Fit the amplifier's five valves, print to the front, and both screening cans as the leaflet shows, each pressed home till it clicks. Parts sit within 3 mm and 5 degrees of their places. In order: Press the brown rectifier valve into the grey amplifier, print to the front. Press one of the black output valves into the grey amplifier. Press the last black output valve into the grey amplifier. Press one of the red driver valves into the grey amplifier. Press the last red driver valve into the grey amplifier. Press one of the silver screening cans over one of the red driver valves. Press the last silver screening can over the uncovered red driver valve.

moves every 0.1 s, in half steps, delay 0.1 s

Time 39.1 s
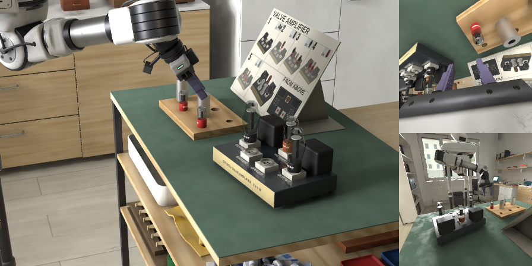C523 R498655676555584502496500600048e480580589

R489548541499522502500
R500530516
hold
hold
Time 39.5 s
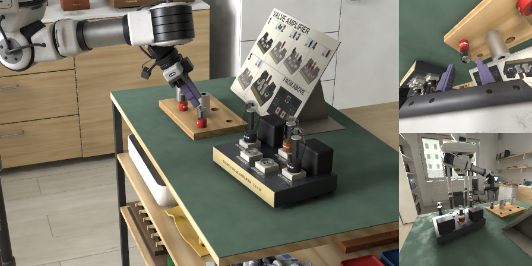C523 R497662681554584496506501600048e484584600

hold
hold
R507512501503500500500
R516526503
R523542501
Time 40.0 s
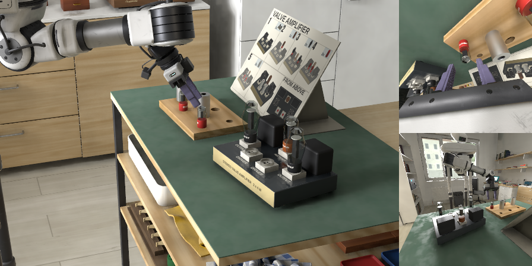C523 R498663682554584497506500600048e485586599

R526548501
R523544498
R517530499
R507516498
